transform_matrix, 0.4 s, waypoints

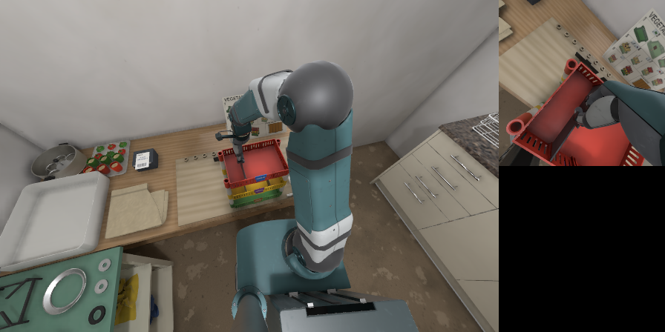R 423 179 311, -60 -9 -80, 79 12 -61, 0, tips 24 55 115, 20 42 64, 5 41 112. Base. Head -4 58. Camera 9 169 935, 53 -3 -84, -6 -100 0
matrix: -0.153 0.787 -0.598 0.423 0.988 0.121 -0.094 0.179 -0.001 -0.605 -0.796 0.311; gripper: 0.000; thumb: 0.024 0.055 0.115; index: 0.020 0.042 0.064; middle: 0.005 0.041 0.112
base: 0.000 0.000 0.000
head: -0.064 1.006

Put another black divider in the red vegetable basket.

matrix: -0.156 0.788 -0.596 0.423 0.988 0.124 -0.095 0.179 -0.001 -0.604 -0.797 0.311; thumb: 0.032 0.055 0.115; index: 0.020 0.041 0.065; middle: 0.005 0.041 0.111
